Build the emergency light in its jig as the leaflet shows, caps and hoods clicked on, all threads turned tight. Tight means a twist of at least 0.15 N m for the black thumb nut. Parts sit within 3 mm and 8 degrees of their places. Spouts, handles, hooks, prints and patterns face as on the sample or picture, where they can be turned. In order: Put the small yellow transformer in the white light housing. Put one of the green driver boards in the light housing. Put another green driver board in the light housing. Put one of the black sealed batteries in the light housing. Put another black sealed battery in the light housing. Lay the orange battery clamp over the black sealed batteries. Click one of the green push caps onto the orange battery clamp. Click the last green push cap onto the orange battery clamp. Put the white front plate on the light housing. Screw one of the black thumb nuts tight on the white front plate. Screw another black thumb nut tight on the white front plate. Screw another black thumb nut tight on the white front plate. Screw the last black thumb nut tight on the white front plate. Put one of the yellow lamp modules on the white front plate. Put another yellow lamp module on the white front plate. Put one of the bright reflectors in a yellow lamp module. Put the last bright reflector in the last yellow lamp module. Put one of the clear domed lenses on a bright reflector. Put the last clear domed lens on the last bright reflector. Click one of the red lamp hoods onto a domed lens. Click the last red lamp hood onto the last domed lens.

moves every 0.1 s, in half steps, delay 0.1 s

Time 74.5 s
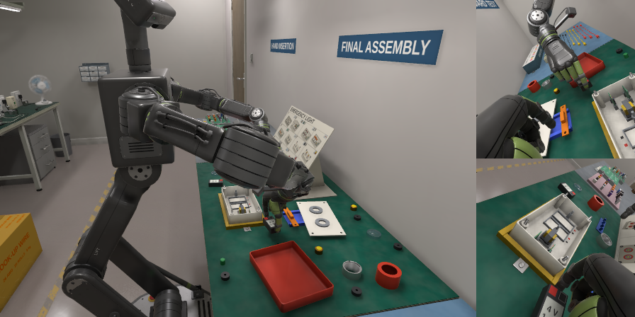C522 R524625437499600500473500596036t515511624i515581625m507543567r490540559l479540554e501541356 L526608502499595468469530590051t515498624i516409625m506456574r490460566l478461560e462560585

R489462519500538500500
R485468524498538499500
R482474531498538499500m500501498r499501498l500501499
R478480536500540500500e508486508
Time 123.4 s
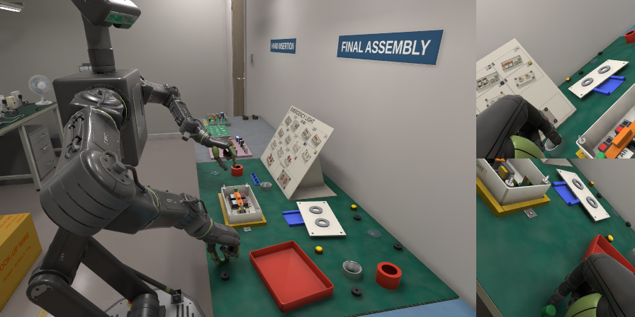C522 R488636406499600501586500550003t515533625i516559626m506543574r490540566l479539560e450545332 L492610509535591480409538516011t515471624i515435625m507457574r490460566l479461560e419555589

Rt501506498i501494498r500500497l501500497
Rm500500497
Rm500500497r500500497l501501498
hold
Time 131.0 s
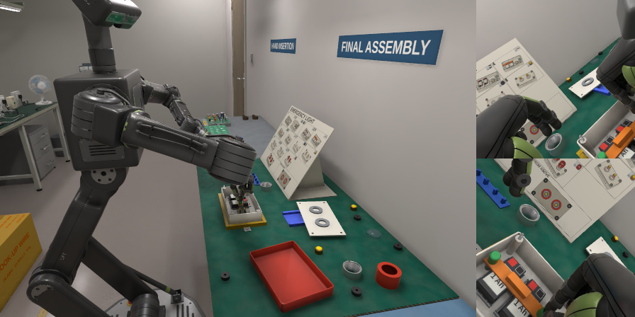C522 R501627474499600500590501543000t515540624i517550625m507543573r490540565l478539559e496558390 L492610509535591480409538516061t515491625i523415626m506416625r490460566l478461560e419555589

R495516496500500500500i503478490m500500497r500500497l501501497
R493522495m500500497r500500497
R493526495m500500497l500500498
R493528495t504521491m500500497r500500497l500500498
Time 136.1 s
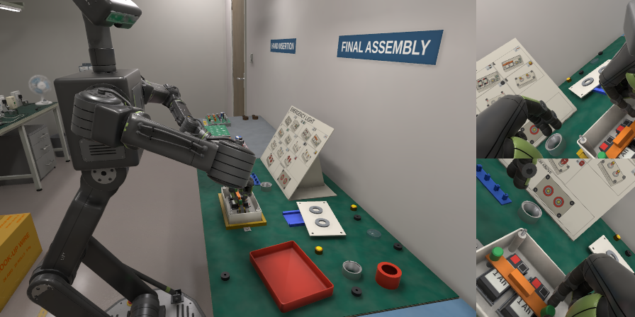C522 R501629474499600500590501543002t515534624i516558625m507544566r490540558l479540553e495560390 L492610509535591480409538516061t515491625i523415626m506416625r490460566l478461560e419555589

R499498497t499500500i499500500m500500501r500500501l500500501
R499500497t500498500i500502500m500500502
R499500497t500496500i500504500
Rt500496500i500504500
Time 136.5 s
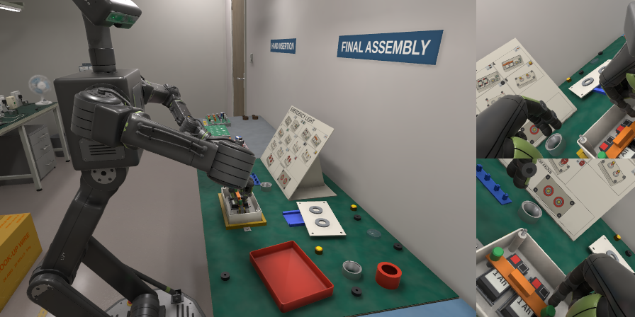C522 R501629474500600500590500543005t515532624i516561625m507544567r490540559l479540554e495560390 L492610509535591480409538516061t515491625i523415626m506416625r490460566l478461560e419555589

Rm500500501
R498490499m500499503r500500502l500500502e505490504
R498476499i499501500m500499504e507480503
R499468497
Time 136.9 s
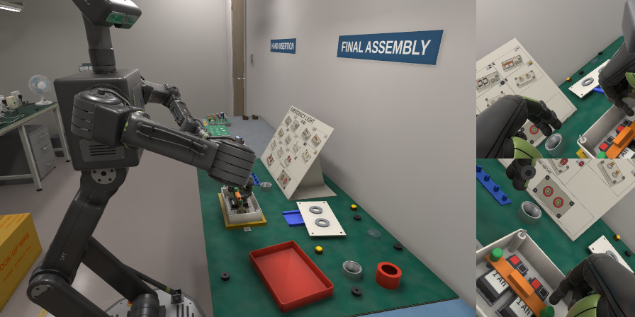C522 R501627474499600500590500543009t515529624i516564625m507543570r491540561l478540555e496558390 L492610509535591480409538516061t515491625i523415626m506416625r490460566l478461560e419555589

R499468497m499500502r500500502l500500502
R499476497m499500502
R497488497m500500502r500500502
Rm500500502r500500502l500500502
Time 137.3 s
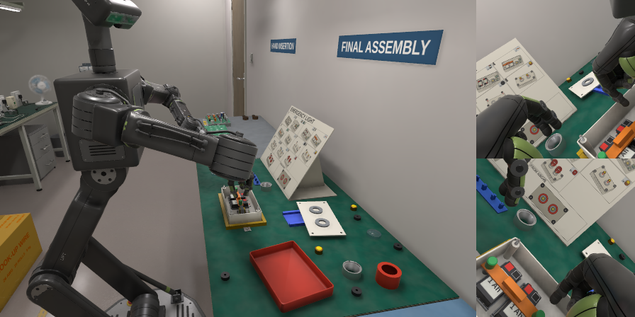C522 R501623474499600500590501543010t515529624i515565625m506543572r491540563l478540557e497555390 L492610509535591480409538516061t515491625i523415626m506416625r490460566l478461560e419555589

Rm500501502
Rr500500502
Rt500498500i500504500
Rt500483502i500521500m499503511r499500507l501500502
Rt500460498i499539496m498527535r498508528l501498515
Rt500445487i504554485m497565538r495544548l497519541
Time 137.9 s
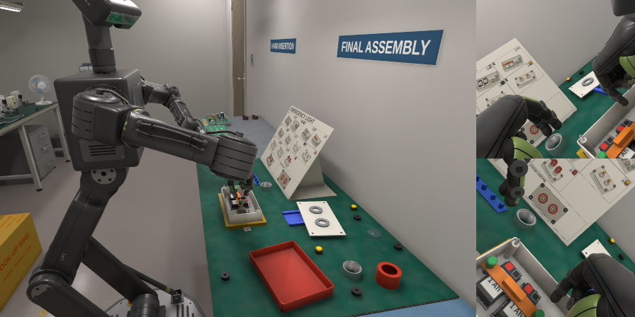C522 R500623474499600500590501543026t515520626i515577626m506545581r490539569l479539560e497555390 L492610509535591480409538516061t515491625i523415626m506416625r490460566l478461560e419555589

Rt500455483i504541484m499579521r497578536l492560540
Rt499472483i504523488m500558501r497575513l490582512
Rt500488490i503511492r502545494l493566485
Rm500510495r502517493l498532479
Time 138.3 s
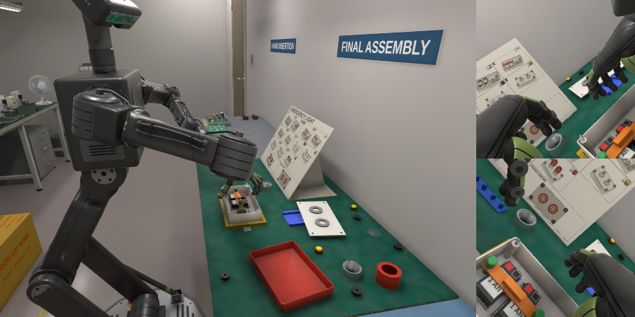C522 R500623474499600500590501543096t514467609i519625610m504623612r486616612l470607600e497555390 L492610509535591480409538516061t515491625i523415626m506416625r490460566l478461560e419555589

Rr501511494l500510489
R506492496500502500500t500507507i501490509m500494507r500500502l503496504
R520484493500506500500t500509508i501498502m500500501r500499503l502497504
R540482489501510498500t500512507i500494503m500496501r500495504l501497503
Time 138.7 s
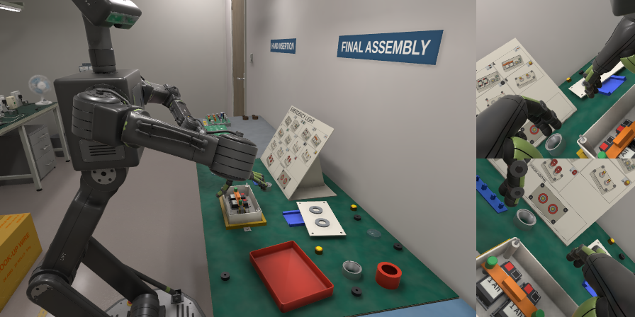C522 R502622473499600500591501542096t515467610i521625612m504626612r487627608l471620589e497555389 L492610509535591480409538516061t515491625i523415626m506416625r490460566l478461560e419555589

R559490484501512498500t500502501i500495504m500494504r500495504l501497503
R575500478501514498500i500497503m500496504r500495504e499488487
R585506476503516499500t500498499i500498502e498492488
R592508474503516497500t500500501i500498502m500497503l500499501e498498490
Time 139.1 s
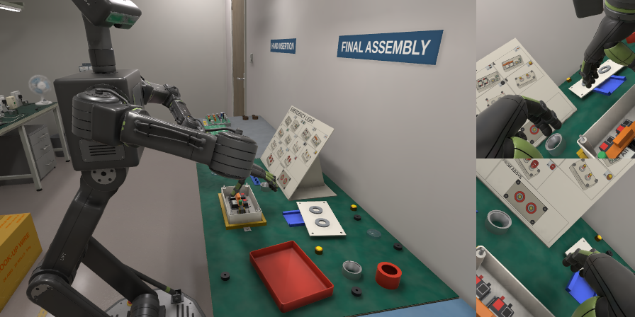C522 R516621470500600500594500533096t515472614i521621615m504622615r487621613l472617593e497552386 L492610509535591480409538516061t515491625i523415626m506416625r490460566l478461560e419555589

R592508474502518496500t500502501m500497502e499500497
R592508474502518496500e501498503
R591508476503516497500t500503501i500497501
R591510476503516497500t500512505i500491503m500495501
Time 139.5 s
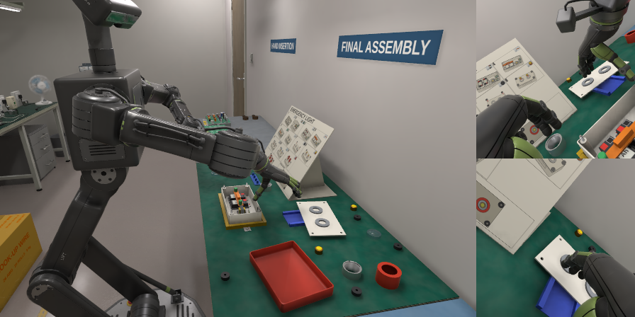C522 R536623465502600502598498521096t515474615i521619617m504619617r488620614l472616593e497552387 L492610509535591480409538516061t515491625i523415626m506416625r490460566l478461560e419555589

R591510476503518497500t500501501i500500499m500500501
R586510476501518498500i500503499m500501500
R579510478501516498500e504504530
R567510481502512496500e504504530
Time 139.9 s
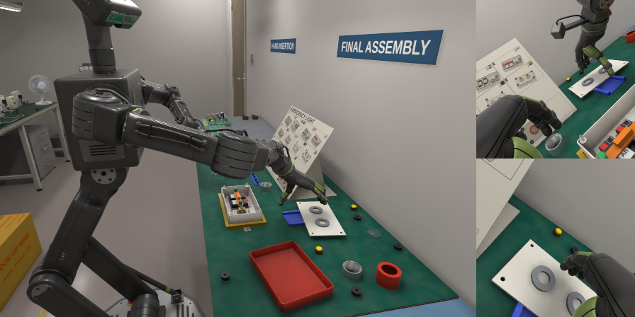C522 R556626461503600503600497508096t515477617i521618617m504618618r488620614l472616593e497554392 L492610509535591480409538516061t515491625i523415626m506416625r490460566l478461560e419555589

R552512485502510496500
R530512491501508498500
R511504494
hold
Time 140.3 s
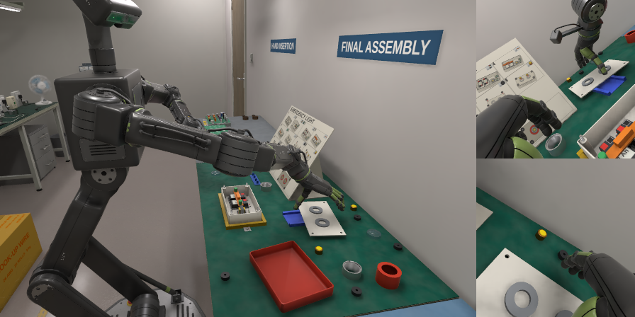C522 R566629459504600503600496502096t515476616i521619617m504619618r488620614l472616593e498556396 L492610509535591480409538516061t515491625i523415626m506416625r490460566l478461560e419555589

hold
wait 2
L499498497
hold
hold
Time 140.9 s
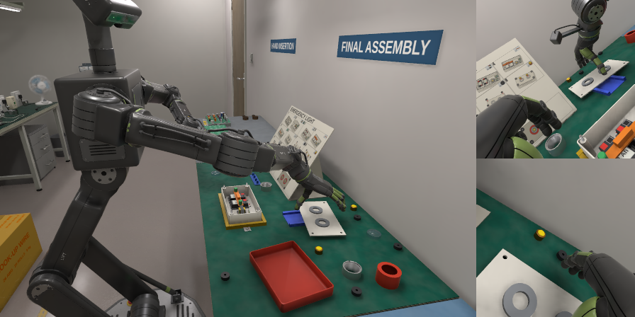C522 R566629459505600503600495502096t515476616i521619617m504619618r488620614l472616593e498556396 L492610509535591480409538516061t515491625i523415626m506416625r490460566l478461560e419555589

L497498497
hold
R498500499
R501510498
R503522499502500501500
R503530499
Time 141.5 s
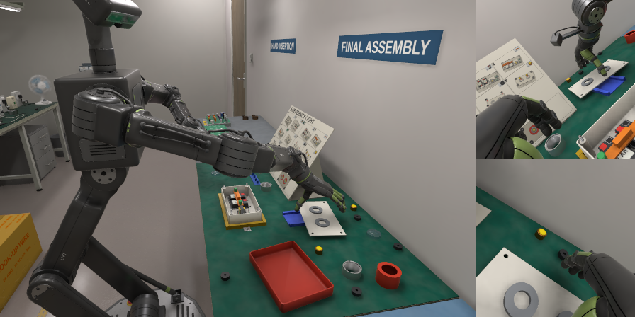C522 R567631458504600504600496502096t515476616i521619617m504619618r488620614l472616593e497557397 L492610509535591480409538516061t515491625i523415626m506416625r490460566l478461560e419555589

R499530502
R497526501
R500518500501500498500
hold
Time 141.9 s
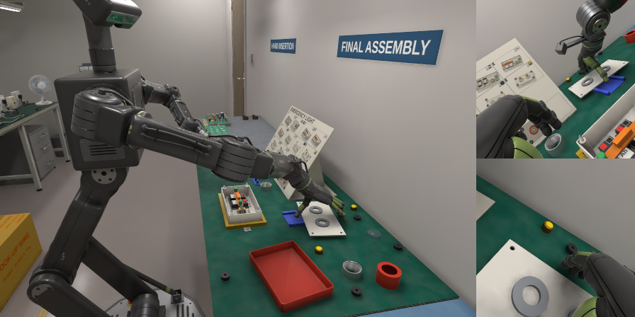C522 R567637459504600504600496502096t515476616i521619617m504619618r488620614l472616593e496561399 L492610509535591480409538516061t515491625i523415626m506416625r490460566l478461560e419555589

R499500497
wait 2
Rt500502501i500494504m500495503r500494504l500495504
Rt500505503
Ri500493504m500495503r500494504l500495504
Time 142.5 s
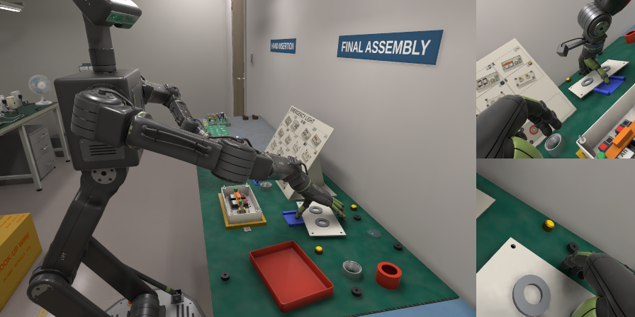C522 R567638459505600504600495502096t515477616i521616618m504616619r488617616l472614595e496561399 L492610509535591480409538516061t515491625i523415626m506416625r490460566l478461560e419555589

Ri500493504m500496503r500494503l500495504
Ri500494503m500496503r500494503l500495504
Rt500503501i500494503m500495503r500494503
Rt500503502i500499500m500495503r500495502l500494504
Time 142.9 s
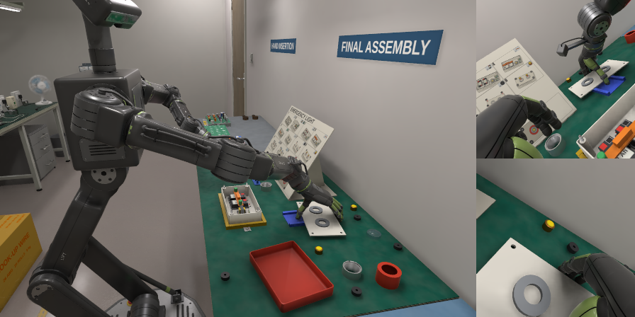C522 R567638459505600504600495502096t515479619i521609623m504611623r488609620l472607600e496561399 L492610509535591480409538516061t515491625i523415626m506416625r490460566l478461560e419555589

Rt500506503m500495502r500495501l500495503
Rt500506503m500495501r500495500
Rt500502500m500495500r499500500l500497502
Rt500504501i500499500m500499500r500499500l500499500
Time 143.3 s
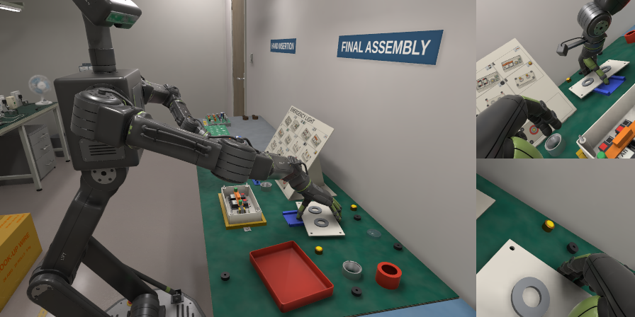C522 R567637459504600504600496502096t515481620i521609622m504606625r487606621l472602604e496561399 L492610509535591480409538516061t515491625i523415626m506416625r490460566l478461560e419555589

Rt499509502i500497501r500497501
Rt499510503i500496501r501497501
Rm500498501
Rt500507502m500496501
